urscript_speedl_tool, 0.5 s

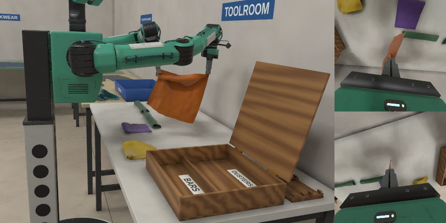R 223 197 1686, -5 100 -2, 25 0 -97, 2. L -36 197 1630, 24 97 5, -21 0 98, 2. Base. Camera 1378, 1 24 97, 100 -4 0

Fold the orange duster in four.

speedl(in_tool([-0.001, 0.000, 0.000, 0.00, 0.00, 0.00]), a=5) # right
rq_move(248) # right
speedl(in_tool([0.006, -0.007, 0.000, 0.00, 0.00, -0.05]), a=5) # left
rq_move(255) # left
set_base([0.000, 0.000, 0.000])
